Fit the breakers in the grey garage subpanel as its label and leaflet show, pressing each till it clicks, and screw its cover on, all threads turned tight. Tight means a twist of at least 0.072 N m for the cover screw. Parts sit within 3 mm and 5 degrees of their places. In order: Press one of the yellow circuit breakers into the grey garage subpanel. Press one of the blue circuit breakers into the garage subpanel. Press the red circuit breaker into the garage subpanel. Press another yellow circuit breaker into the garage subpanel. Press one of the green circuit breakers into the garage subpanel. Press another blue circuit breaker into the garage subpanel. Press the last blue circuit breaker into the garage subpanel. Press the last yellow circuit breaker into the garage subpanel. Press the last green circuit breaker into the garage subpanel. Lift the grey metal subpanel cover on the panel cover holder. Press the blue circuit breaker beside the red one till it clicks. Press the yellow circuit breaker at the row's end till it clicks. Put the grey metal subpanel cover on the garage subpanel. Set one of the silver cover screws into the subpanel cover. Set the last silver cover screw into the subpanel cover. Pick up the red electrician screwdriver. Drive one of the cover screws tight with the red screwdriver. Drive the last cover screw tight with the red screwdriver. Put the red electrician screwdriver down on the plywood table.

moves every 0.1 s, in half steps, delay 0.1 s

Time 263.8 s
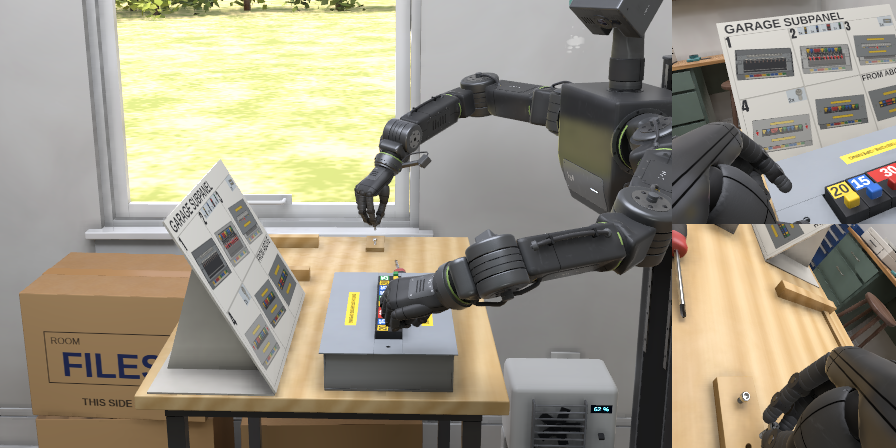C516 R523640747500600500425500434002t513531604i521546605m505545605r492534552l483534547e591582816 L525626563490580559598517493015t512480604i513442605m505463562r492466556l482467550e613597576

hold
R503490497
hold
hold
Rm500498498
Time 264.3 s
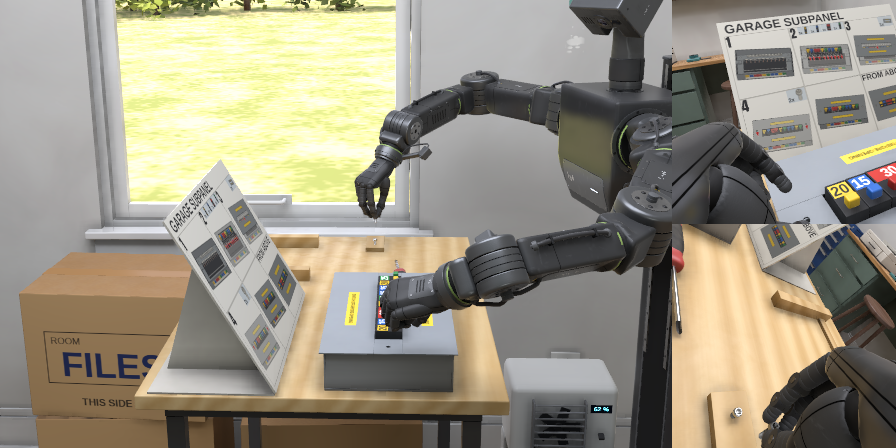C516 R523637746500600500425500434002t513531604i521546605m505545605r492534552l483534547e590582816 L525626563490580559598517493015t512480604i513442605m505463562r492466556l482467550e613597576

R501498496500498500500
R501488472500494500500e480486487
R503476440500490500500i499497499m500500501
R505462408500486500500
R506458384500482500500
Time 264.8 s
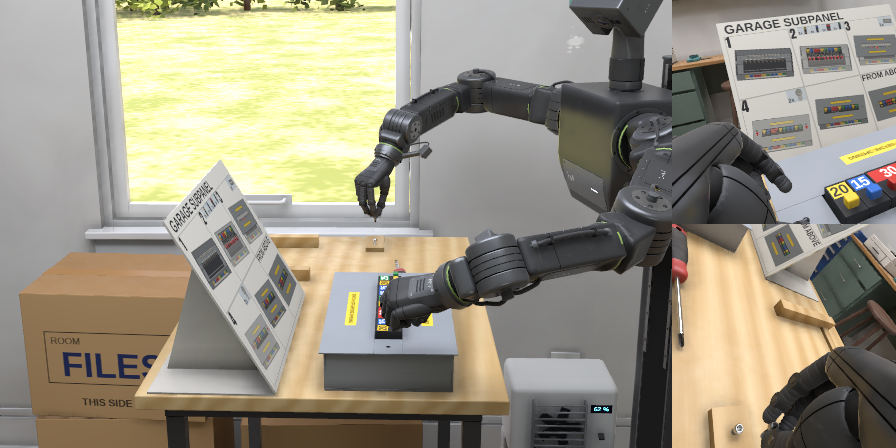C516 R523634739500600500427500431002t513531604i520546605m505545605r492534552l483534547e586579813 L525626563490580559598517493015t512480604i513442605m505463562r492466556l482467550e613597576

R506458368500480500500
R506466360499478501500
R507476355499478501500e415476409
R508486354499476501500
R508492354499476501500
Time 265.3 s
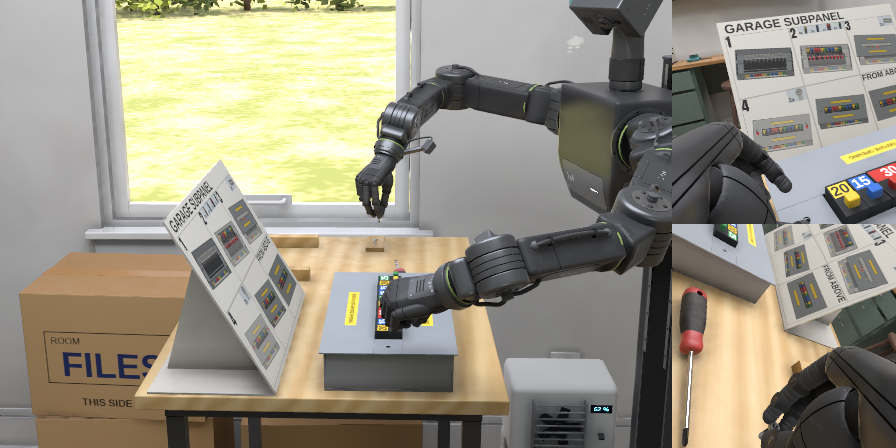C516 R523628712500600500438500421002t513531604i520546605m505545605r492534552l483534547e569575798 L525626563490580559598517493015t512480604i513442605m505463562r492466556l482467550e613597576

R508498354499476501500
R508500354499478501500
R508500354499478501500e441498371
R507498352499478501500t502503499m500499498e451498372
R507498352499476501500e459502366
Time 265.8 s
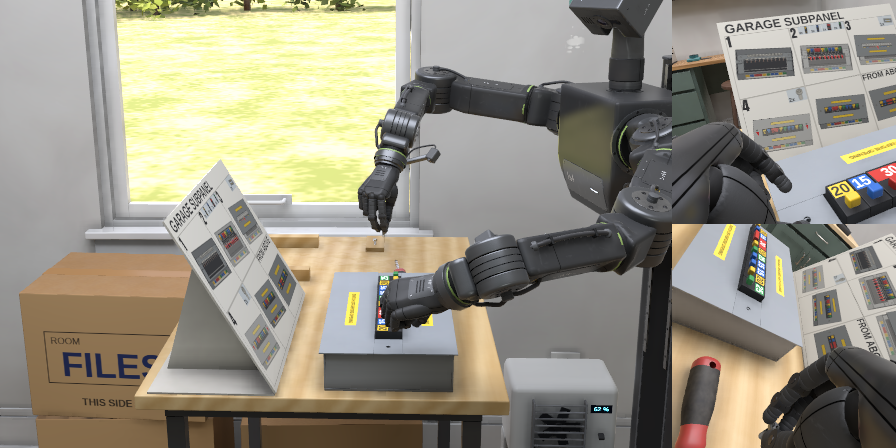C516 R524628683500600501451501413002t513531604i520546605m505545605r492534552l483534547e557574775 L525626563490580559598517493015t512480604i513442605m505463562r492466556l482467550e613597576

R507498355499476501500e468510363
R507500358497476500500e478516367
R506500371497480500500
R506504389497484500500
R506512411499488501500t500503499m500500501
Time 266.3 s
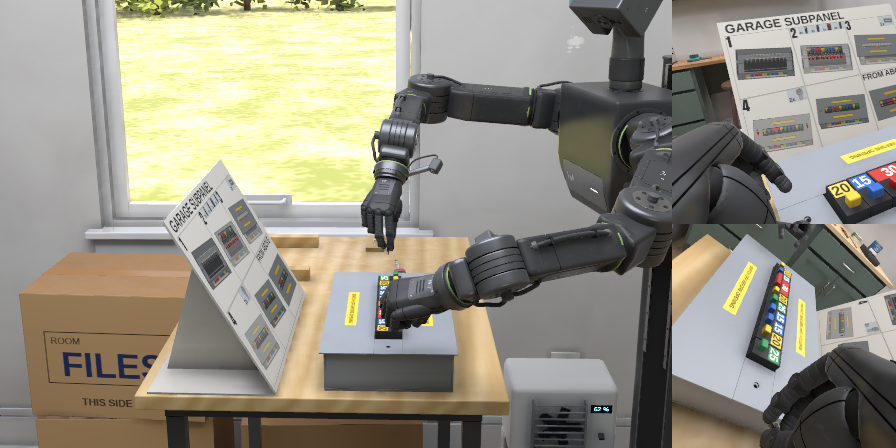C516 R525628656501600501465501406002t514531604i520546605m505545604r492534552l483534547e552576750 L525626563490580559598517493015t512480604i513442605m505463562r492466556l482467550e613597576

R505518432
R504516457
hold
R500504494
hold
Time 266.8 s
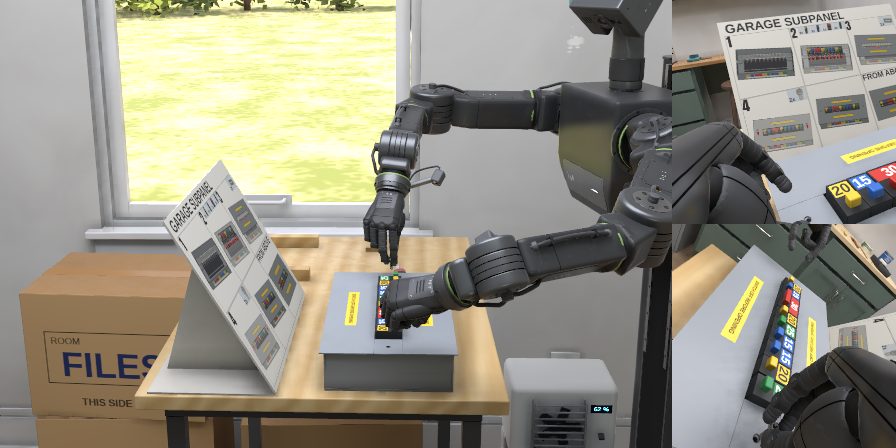C516 R525631646500600500468501405002t513531604i520546605m505545605r492534552l483534547e552579740 L525626563490580559598517493015t512480604i513442605m505463562r492466556l482467550e613597576

hold
hold
R502504504
R502510504
R502514504
R500512503
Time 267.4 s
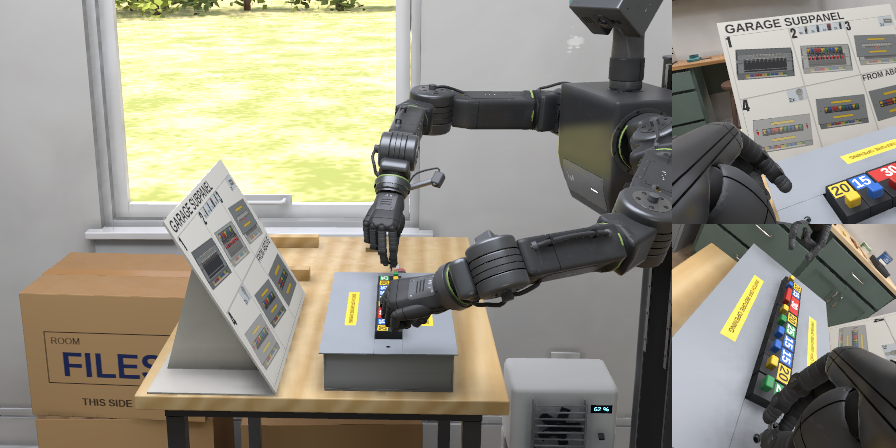C516 R525631646500600500468500405002t513531604i520546605m505545605r492534552l483534547e552579740 L525626563490580559598517493015t512480604i513442605m505463562r492466556l482467550e613597576

R499510501
R499506501
R500504500
R501504501
R501502501
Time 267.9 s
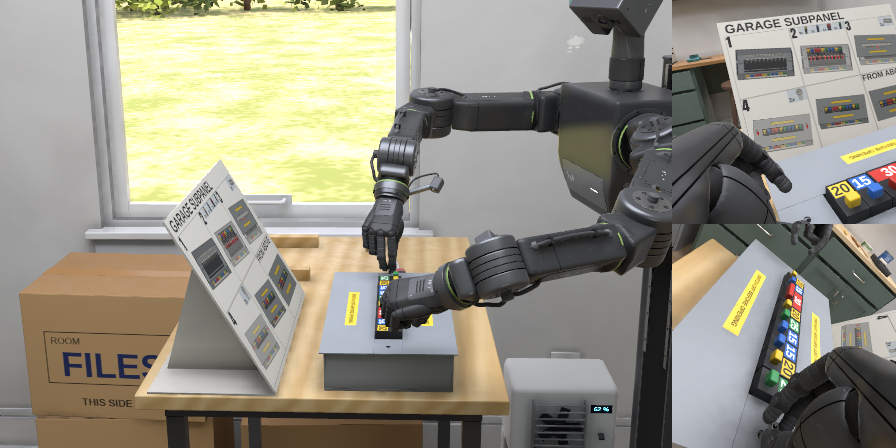C516 R525634646500600500468500405002t513531604i520546605m505545605r492534552l483534547e552581740 L525626563490580559598517493015t512480604i513442605m505463562r492466556l482467550e613597576

hold
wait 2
R502500504
hold
hold
R503500503
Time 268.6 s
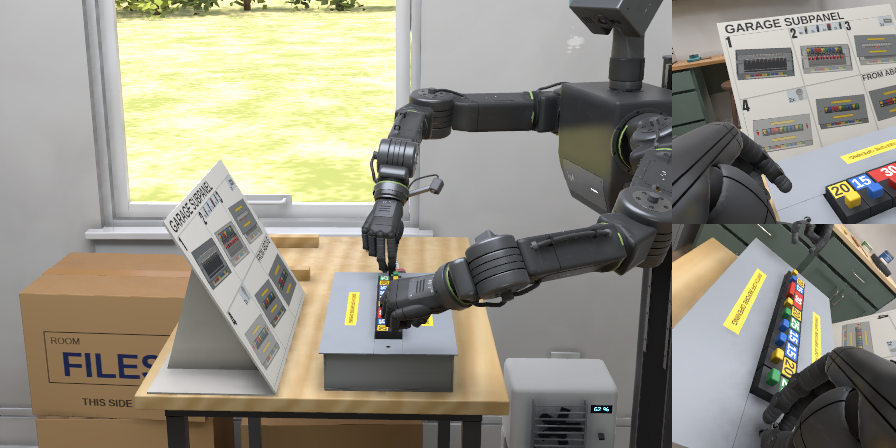C516 R525634646500600500468500405002t513531604i520546605m505545605r492534552l483534547e552581740 L525626563490580559598517493015t512480604i513442605m505463562r492466556l482467550e613597576

hold
R503502503
hold
R503504503t500502500
R500506503
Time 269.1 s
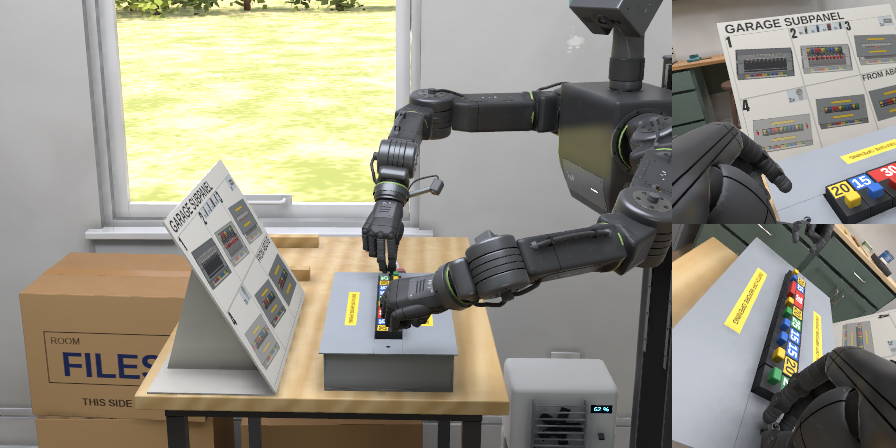C516 R525635646500600500468500405002t513531604i520546605m505545605r492534552l483534547e552581740 L525626563490580559598517493015t512480604i513442605m505463562r492466556l482467550e613597576

R501508501
R501508501
R503508503
hold
R503498503
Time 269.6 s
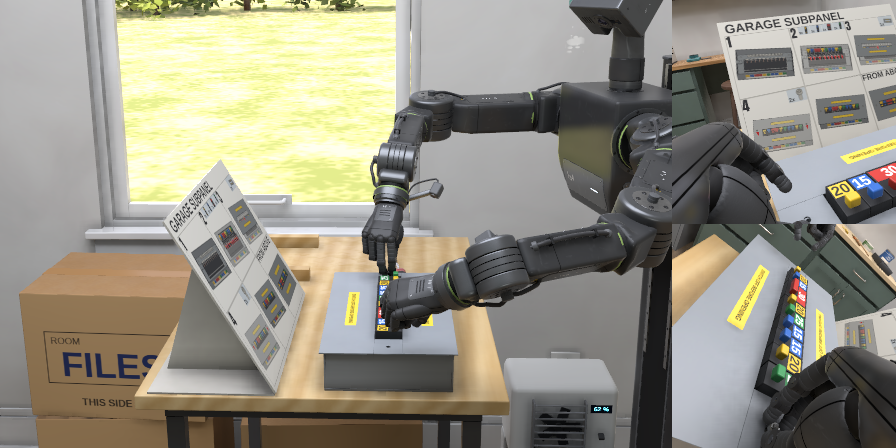C516 R525636646500600500468500405002t513530605i520545605m505545605r492534552l483534547e552582740 L525626563490580559598517493015t512480604i513442605m505463562r492466556l482467550e613597576

R501498501
hold
hold
hold
hold
Ri499499500
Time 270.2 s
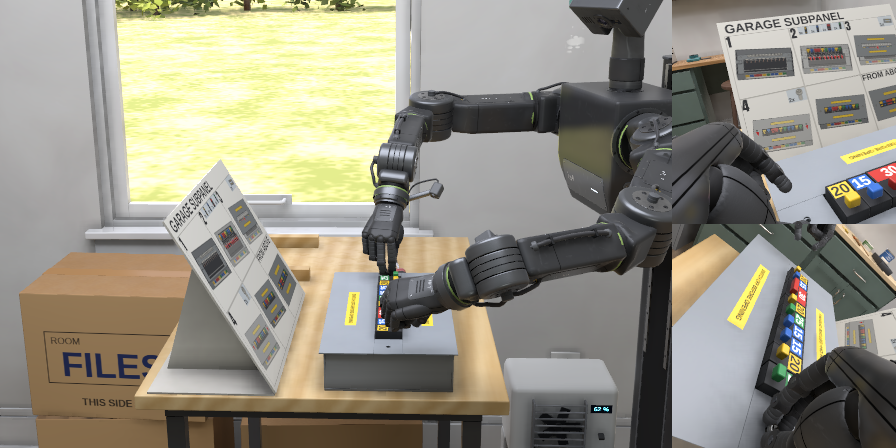C516 R525636646500600500468500405002t513530605i520545605m505545605r492534552l483534547e552582740 L525626563490580559598517493015t512480604i513442605m505463562r492466556l482467550e613597576

Rt500501500i500499500
Rt500499500i500501500m500501500
hold
Rt500498500i500502500m500502500
Rt500498500i500503500m500503500
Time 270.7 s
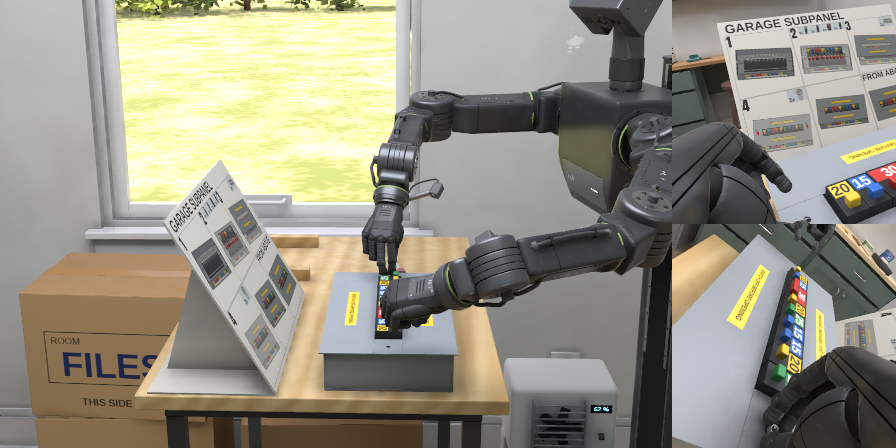C516 R525636646500600500468500405005t512529605i520546605m505546605r492534552l483534547e552582740 L525626563490580559598517493015t512480604i513442605m505463562r492466556l482467550e613597576

Rt500496500i500504500m500505500
Rt500490499i500510500m500510500r500500501l500500501
Rt500490499r500500502
Rt500494499
Rt501500500r500500502l500500501
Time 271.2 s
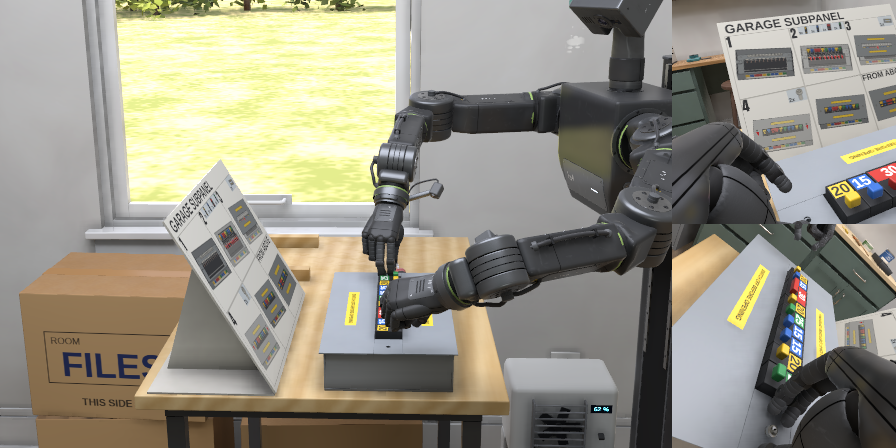C516 R525636646500600500468500405022t512520604i520556605m505554604r492534554l482534548e552582740 L525626563490580559598517493015t512480604i513442605m505463562r492466556l482467550e613597576

Rt500502500m500504501
Rl500500501
R501494501m500505501
R501486501l500499501
R501474501
R503466503
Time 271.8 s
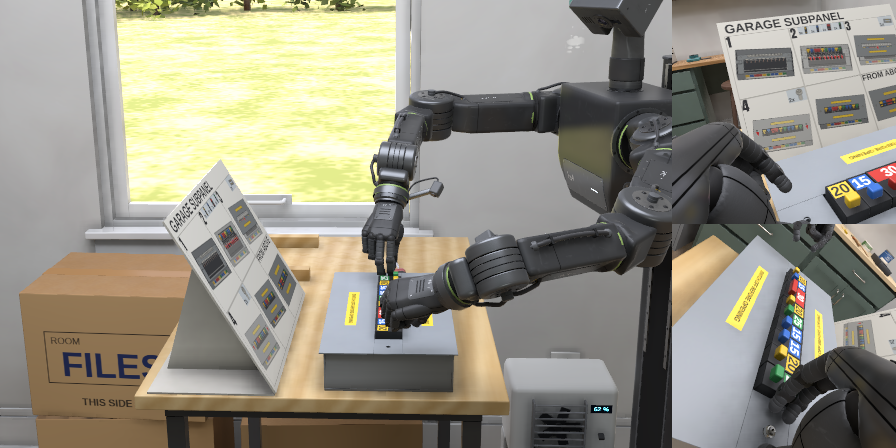C516 R525635646500600500468500405024t512521604i520557605m505559605r492534555l482533550e552582740 L525626563490580559598517493015t512480604i513442605m505463562r492466556l482467550e613597576

R503468503m500499500
Rm500498500
hold
hold
hold
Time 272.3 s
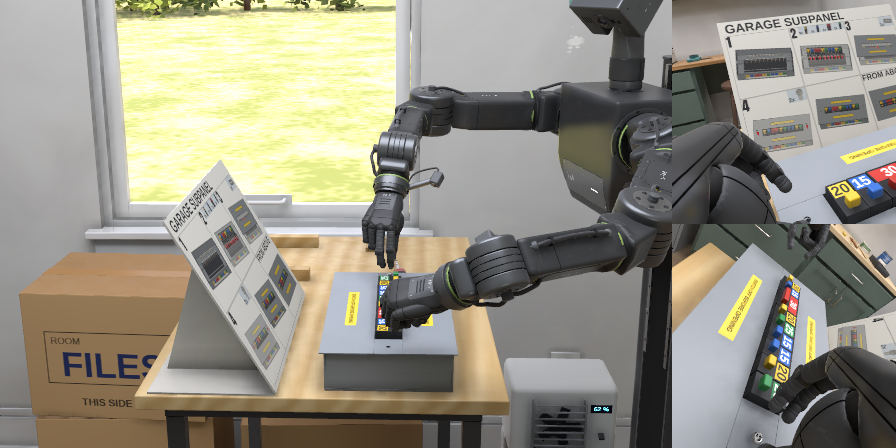C516 R525631646500600500468500405024t512521604i520557605m505557605r492534555l482533550e552580740 L525626563490580559598517493015t512480604i513442605m505463562r492466556l482467550e613597576

hold
R502492504 L503492503
R502480504e500484497 L503480503e494482503
R502462504e500466497 L503462503e494466503
R503444503e500450497 L502442504e494450503
R503436503e500444497 L503434506e494444503
R503434503e501442496 L503432506e494440503
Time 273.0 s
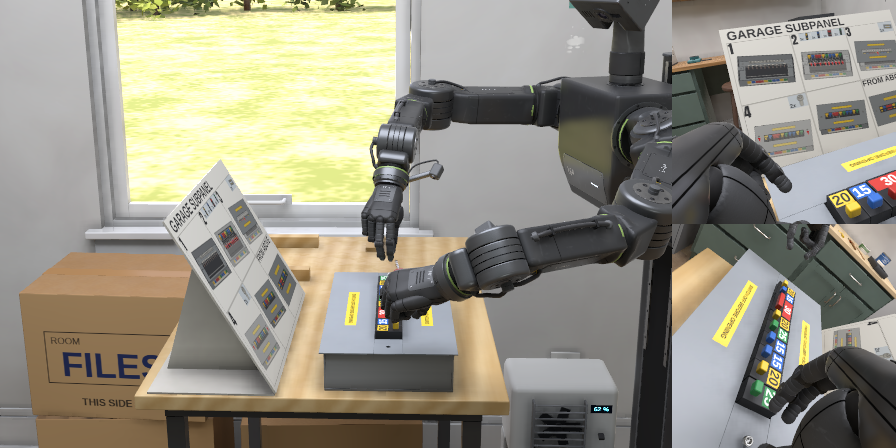C516 R525626646500600500468500405024t512521604i520557605m505557605r492534555l482533550e552575741 L525622563490580559598517493015t512480604i513442605m505463562r492466556l482467550e613592576

R501434501e501440496 L503432503e494438503
R501438501e501444496 L503438503e493442502
R501446501e501450496 L503446503e492448503
R503446503e500450497 L503446503e493448505
R503446503e500448497 L502444504e493446505
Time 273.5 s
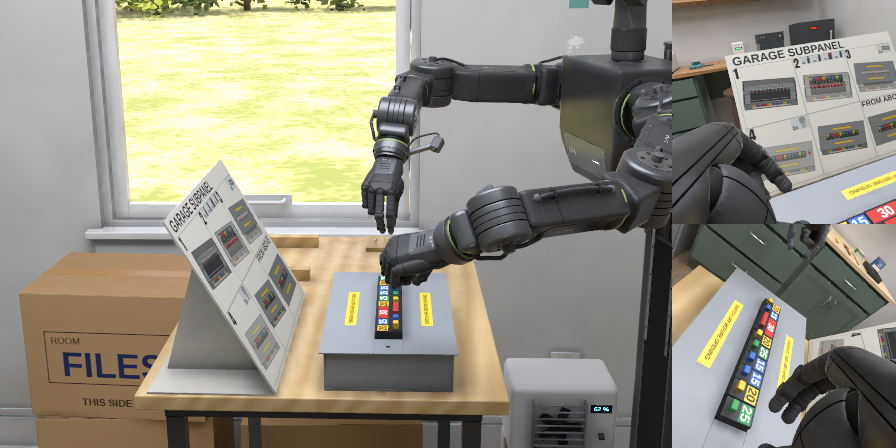C516 R525613646500600500468500405024t512521604i520557605m505557605r492534555l482533550e552562740 L525609563490580559598517493015t512480604i513442605m505463562r492466556l482467550e613579576

R503450503e500450497 L502450504e493446505
R503464503e500462497 L503464506e493458505
Re501476499
hold
hold
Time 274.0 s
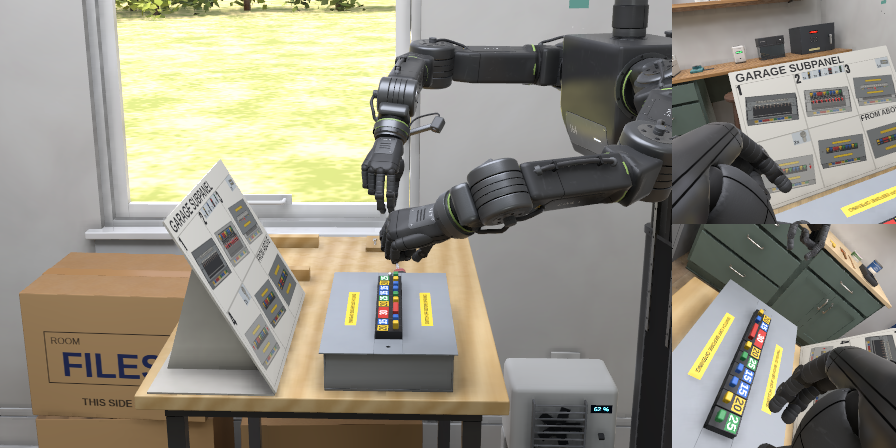C516 R525606646500600500468500405024t512521604i520557605m505557605r492534555l482533550e552554740 L525601563490580559598517493015t512480604i513442605m505463562r492466556l482467550e613572576

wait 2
Li500499501
Lt500504501i500495502m500500504
Lt500514502i500485502m499496519
Lt500521501i505476500m498478537
Lt501523499i506477498m499456538
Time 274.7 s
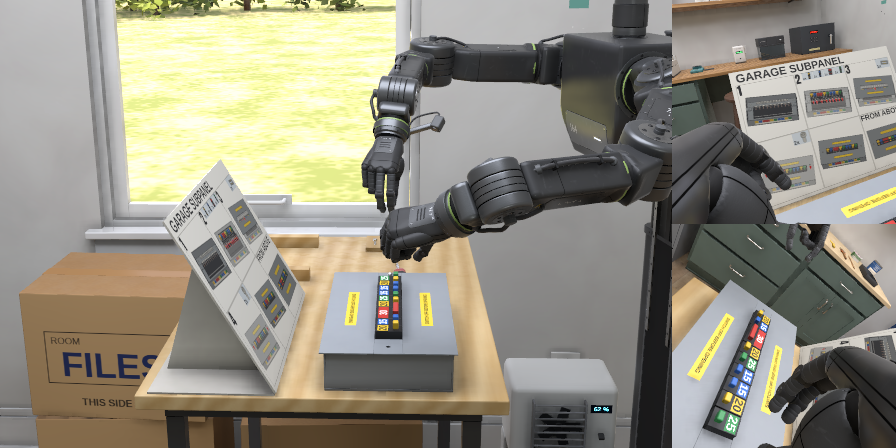C516 R525606646500600500468500405024t512521604i520557605m505557605r492534555l482533550e552554740 L525601563490580559598517493021t512484605i513436607m505464568r492466556l482467550e613572576

Lt500520497i506486498m499456524
Li504492498m502470507
Lm502483500
hold
hold
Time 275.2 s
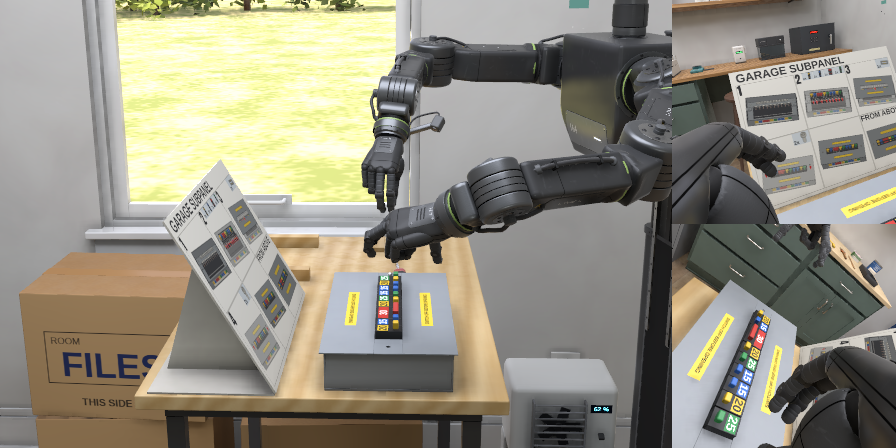C516 R525606646500600500468500405024t512521604i520557605m505557605r492534555l482533550e552554740 L525601563490580559598517493081t512510603i520411604m505413606r492466556l482467550e613572576

R500500524496502502500 L501500528497502500500t500497501i500503501m500504500
R498502547492506503500 L501502558492504500500t500491501i500509501m500510500
R498504579487512505500 L501506598487508502500t500489501i500512501m500511500
R497504605485516505500 L501506627485512502500t500488501i500512500m500511500e547500484
R496504621482520505500 L500508649483514501500t500489500i500510500m500511500e540496488
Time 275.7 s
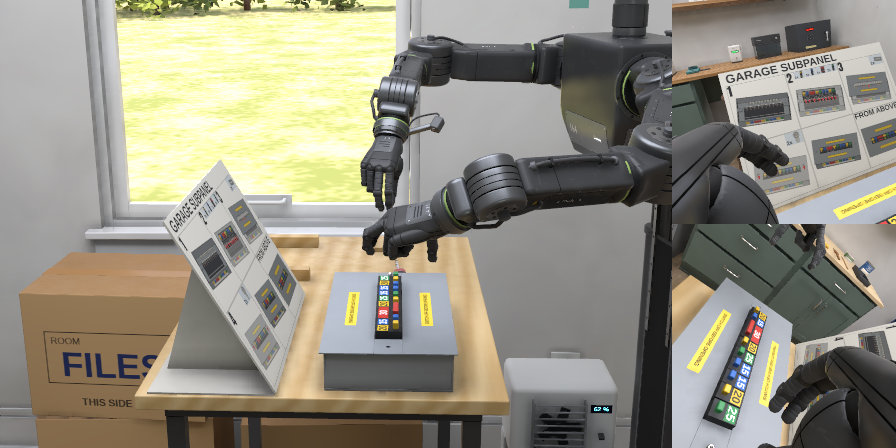C516 R524606651498600497465497406024t512521604i520557605m505557605r492534555l482533550e552554747 L524602569491582557598517491071t512503605i520420606m505419606r492466556l482467550e617573574

R495504631480520507500 L501510657482514502500t500488500i500511500m500512500e524494492
R495506633480522507500 L501512660482514502500t500489500i500511500m500512500e508496497
R494506635480522507500 L501510660482514502500t500489500i500511500m500512500
R494506635479522505500 L499508661482514502500t500490500i500512500m500512500
R494506635479522505500 L499508661483514501500t500490500i500506500m500506500
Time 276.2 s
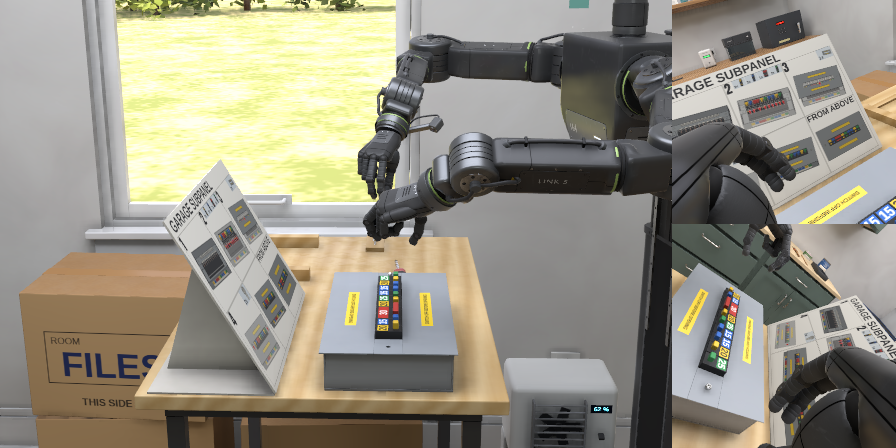C516 R522607678491598483452481414024t512521604i520557605m505557605r492534555l482533550e558557780 L524605601495589545597516479035t512485605i520438606m505438606r492466556l482467550e622572573

R494504635480522507500 L499508661483514501500t501497500i500506500m500505500
R494504638480522507500 L498508660482514502500t501496500
R492504636480522507500 L498508660482514502500t501497499i500503499m500503499
R494504635480520507500 L498508660482514502500t501490498i499506499m500505498r500500498l500500499e424510536
R494504635480520507500e595504592 L499508659482512502500t500498499i500501499m500501499r499500500l501500500
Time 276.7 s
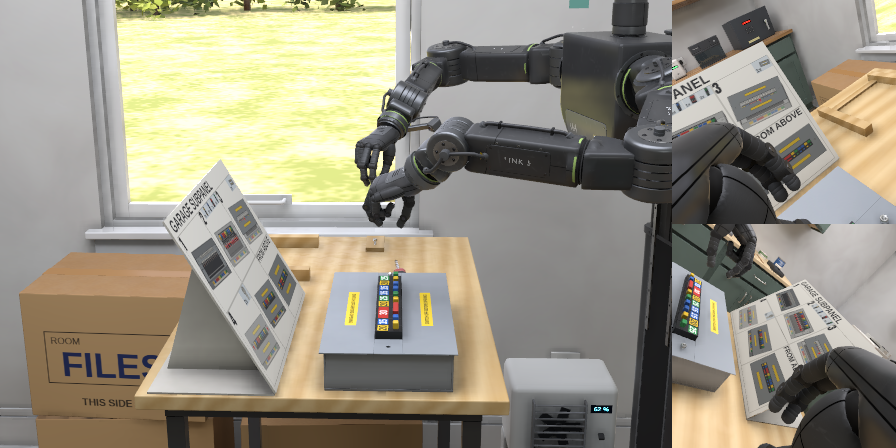C516 R521608701484595473442469425024t512521604i520557605m505557605r492534555l482533550e570562799 L524607629498594535594513470020t513478605i520445606m505445606r492466556l482467550e615574576

R492502633480522507500e596498582 L499510659482512502500t499500500i500499500m500499500l501500500
R492502633480522507500 L501514657483512504500t499503501r500500501l500500501
R494502632480522507500 L499518656485512502500
R494502632480522507500 L500526654485512502500
R493500626480520507500 L499530647485510502500
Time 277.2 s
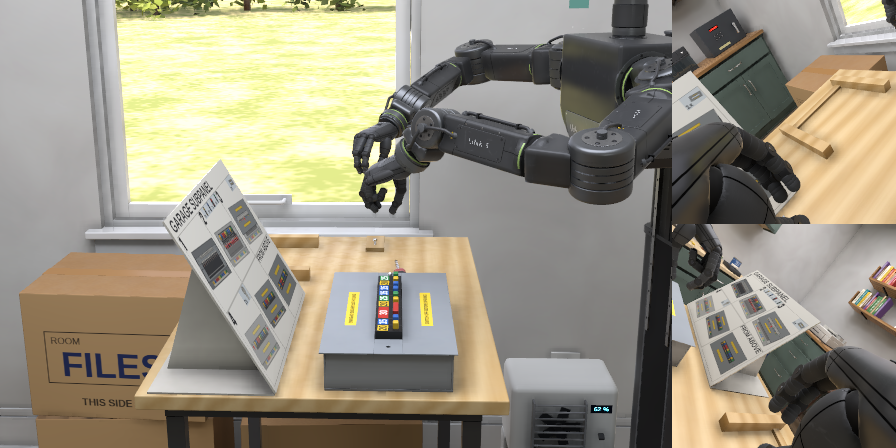C516 R518609730474589462433455441024t512521604i520557605m505557605r492534555l482533550e593563817 L523611662500597523591509459018t512476604i520446605m505446605r492466556l482467550e594577590

R495500604485516505500 L500528619487508502500
R496498572487512505500e538480518 L503522586
R498498550492510503500e517468508 L501518558496504502500e476506532
R498498541494508503500e509462502 L502516545e476504535
R496498540494508503500e509468502 L502516542497504500500e478506534
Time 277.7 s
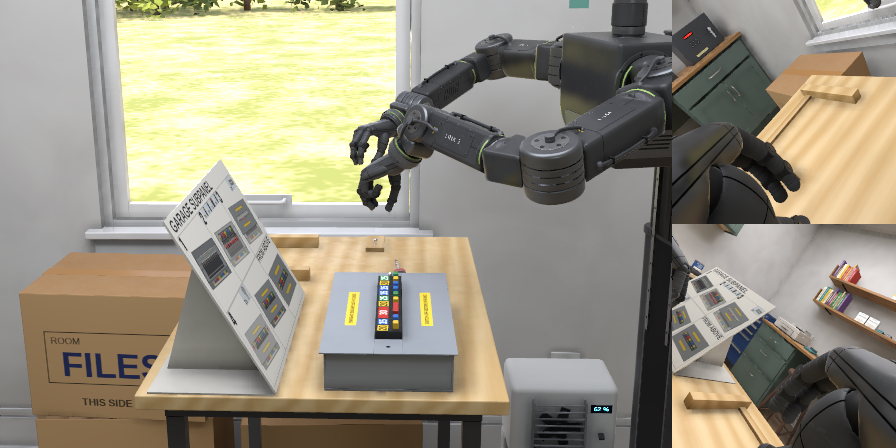C516 R517609746468584456430448451024t512521604i520557605m505557605r492534555l482533550e601560821 L523615682500599516589507455018t512476604i520446605m505446605r492466556l482467551e585580601

R498498541496508502500e513482504 L502514542496502502500
R500498548494508503500e522500509 L502518551496504502500
R498498568492510503500e537518512 L502528572493504502500
R496500588487514505500 L500538595493506502500
R495500606485518505500 L500548619492506500500
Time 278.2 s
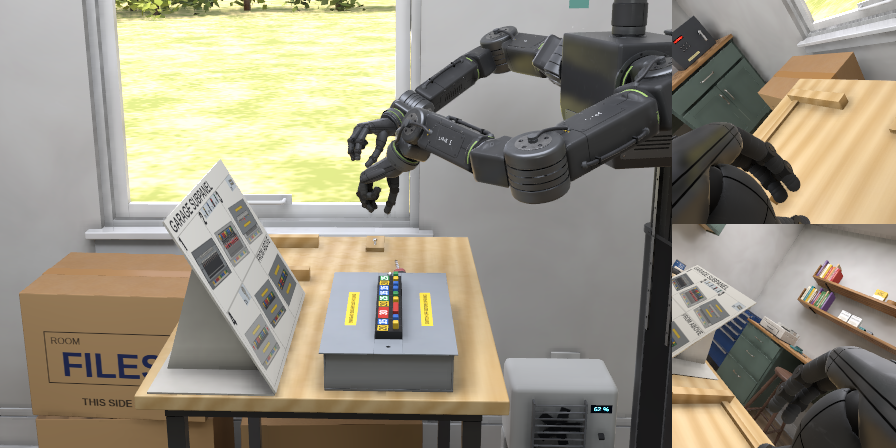C516 R516608755464581455428445458024t512521604i520557605m505557605r492534555l482533550e605557823 L523619691500599513588506453018t512476604i520446605m505446605r492466556l482467551e580581608

R496502621482520505500e555534514 L499552632490506502500
R495500628482520505500e549522512 L500556640490508502500
R495498631480520507500e537508510 L501558642489508503500
R495498628482520508500e527502506 L501556642489508503500
R494496619483520506500e514496505 L501554636490506502500
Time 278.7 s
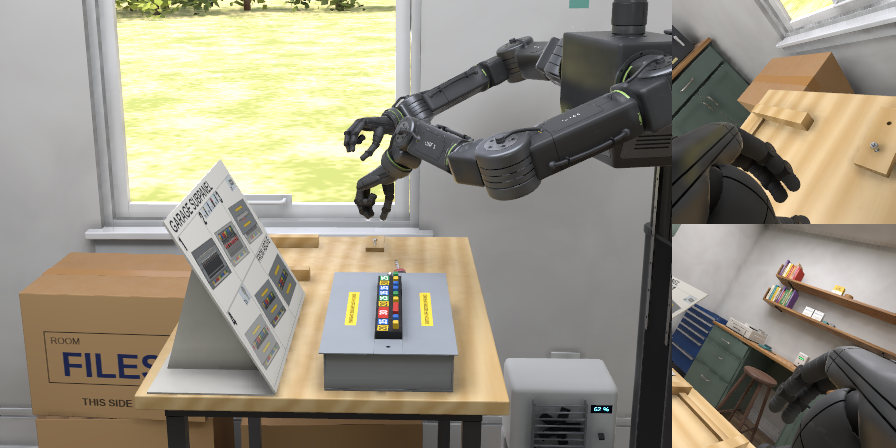C516 R514609781454574450426437476024t512521604i520557605m505557605r492534555l482533550e617563825 L522631719501600505585502448018t512476604i520446605m505446605r492466556l482467551e573586638

R495496601486518506500e506494503 L501546617490506502500
R497496578487514505500 L502536593
R498496550 L503522559
R500496524496506502500 L503510530499502501500
hold
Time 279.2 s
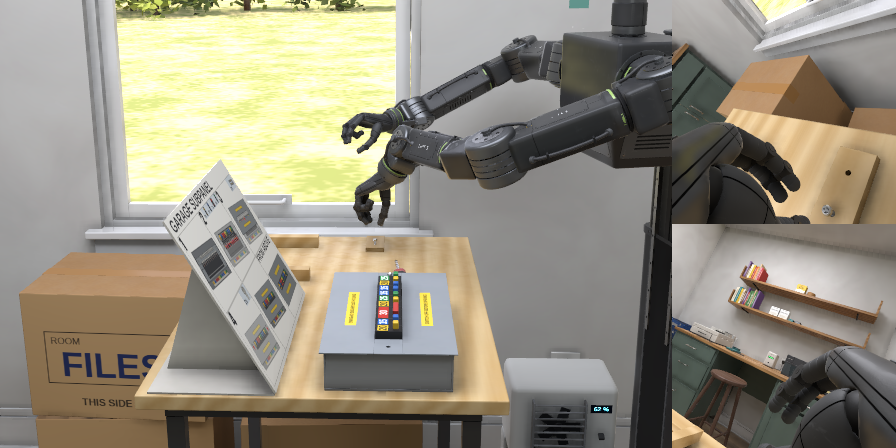C516 R512608798447567449426433488024t512521604i520557605m505557605r492534555l482533550e618562826 L522639738501600500583499445018t512476604i520446605m505446605r492466556l482467551e574587656

hold
hold
hold
hold
hold
R503498494 L501500496
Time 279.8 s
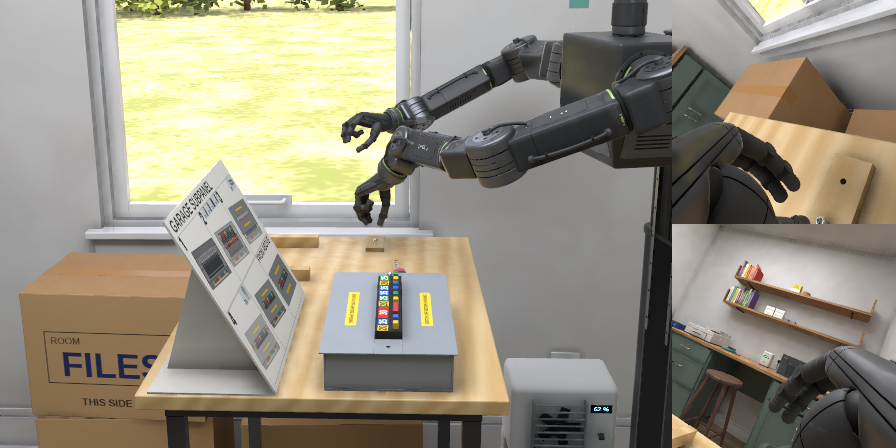C516 R512608799446567449426433490024t512521604i520557605m505557605r492534555l482533550e618562826 L522639740500600500583500444018t512476604i520446605m505446605r492466556l482467551e574587658

hold
hold
hold
hold
L504514496
L507530495
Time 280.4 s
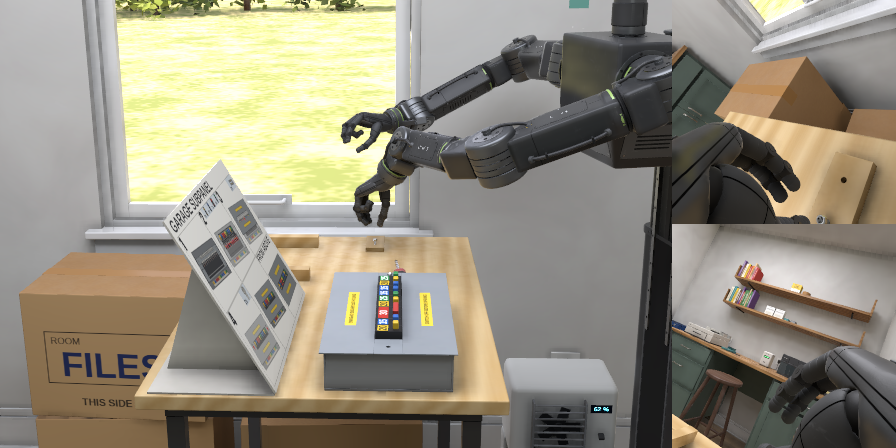C516 R512608798446567449426433490024t512521604i520557605m505557605r492534555l482533550e618562826 L522640739500600500583500444018t512476604i520446605m505446605r492466556l482467551e574588658

L507540495501500501500
L506540497
L504536498
L503530497
L504520498
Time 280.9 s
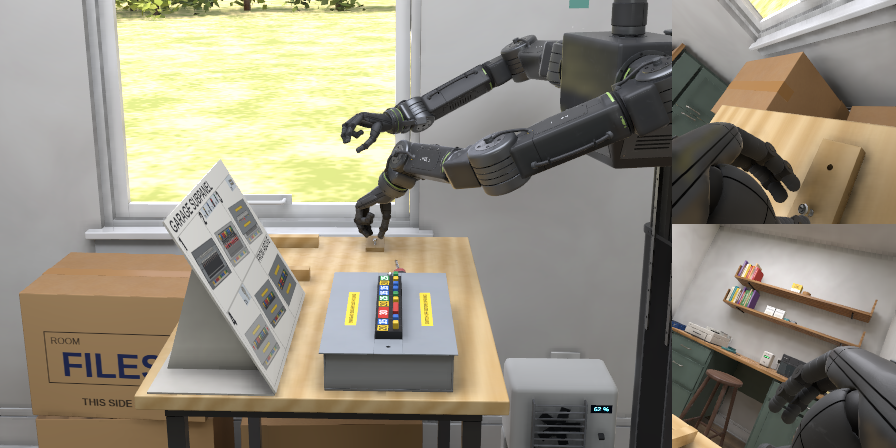C516 R512608798446567449426433490024t512521604i520557605m505557605r492534555l482533550e618562826 L522647739500600500583500444018t512476604i520446605m505446605r492466556l482467551e576591659

L503510497
hold
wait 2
Lt500497500i500502500m500502500
L503498500t500494500i500504500m500504500
hold
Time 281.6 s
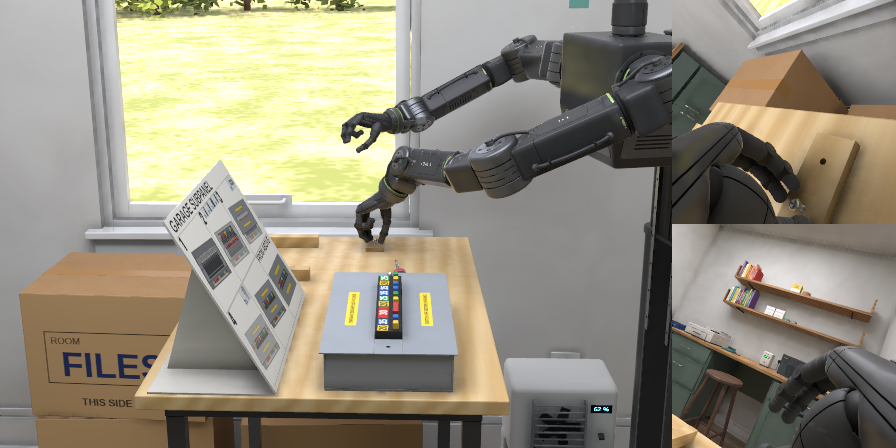C516 R512608798446567449426433490024t512521604i520557605m505557605r492534555l482533550e618562826 L522649739500600500583500444016t513475605i520446605m505446605r492466556l482467551e576592659

Lt500495500i500504500m500504500
Lt500495500i500504500m500504500
L504498498t500495500i500504500m500504500
Lt500495500i500504500m500504500
Lt500500499i500499500m500504500
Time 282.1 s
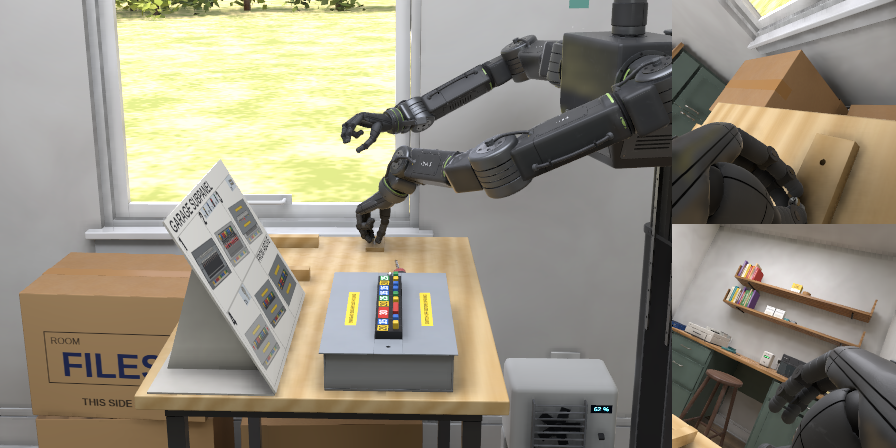C516 R512608798446567449426433490024t512521604i520557605m505557605r492534555l482533550e618562826 L522649739500600500583500444004t512468605i520451605m505452605r492466556l482467551e576592659

Lt500501499m500505500
Lt501496499i499502500m500500499
Lt501493499i499504499m500500499r500500498l500500498
hold
Lt500495499m500501500r500500497
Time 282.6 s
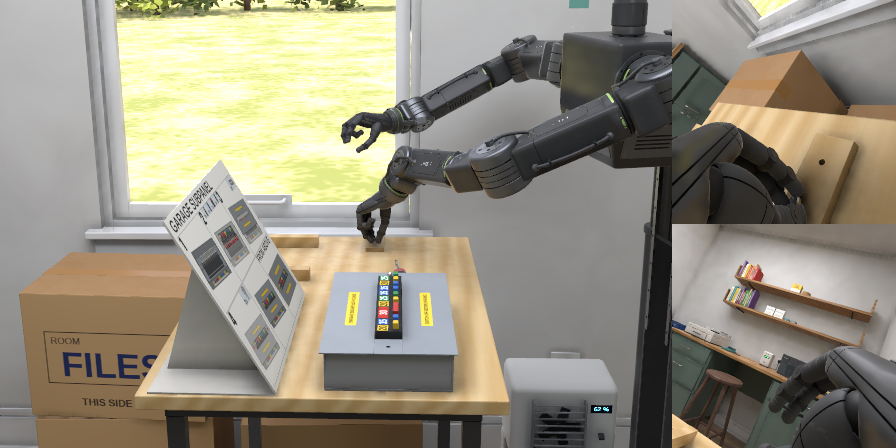C516 R512608798446567449426433490024t512521604i520557605m505557605r492534555l482533550e618562826 L522649739500600500583500444002t512467605i520451606m505454605r492466555l482467550e576592659

Ll500499498
hold
hold
L501486499
L501472499
